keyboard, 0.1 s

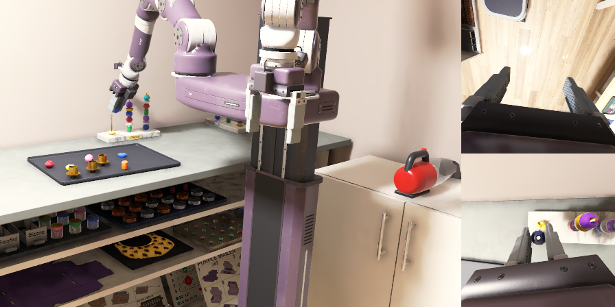R -421 398 2038, -42 85 32, 61 0 80, 27. L 92 224 999, 0 100 0, 69 0 -73, 94. Base. Camera 534, 1 26 96, 100 -5 0

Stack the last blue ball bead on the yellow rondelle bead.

R> x8
